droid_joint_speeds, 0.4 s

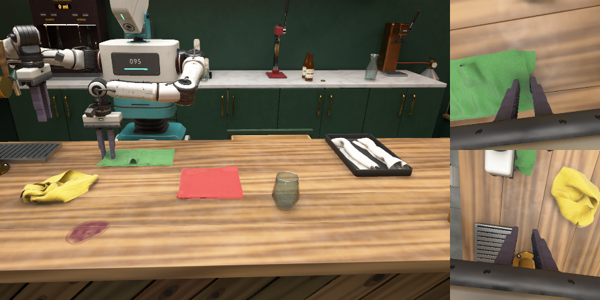R joints 105 37 -86 81 100 -105 -48, 516 -219 1112, 0 0 -100, 100 7 0, 29. L joints 78 2 -80 81 76 -97 81, 439 -53 934, 1 0 -100, 7 -100 0, 23. Torso joints 399. Base. Camera 1569 420 1463, -91 -2 -40, -3 100 1

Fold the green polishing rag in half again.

[0.00, 0.00, 0.00, 0.00, 0.00, 0.00, 0.00, 0.78, -0.01, 0.06, 0.01, 0.05, 0.01, 0.00, -0.01, 0.91, 0.000, 0.000, 0.000, 0.000]
